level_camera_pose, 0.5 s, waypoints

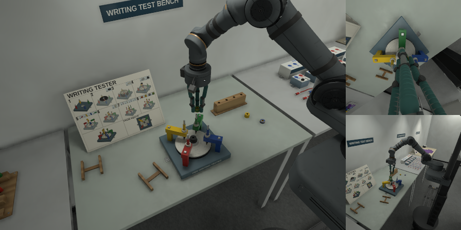R 67 582 697, 0 100 0, 91 0 42, 24. Base. Camera 786, -4 66 75, 100 7 0
R517645424500600500591500542024 B500500500

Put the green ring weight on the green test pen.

R516646423500600500591500542020
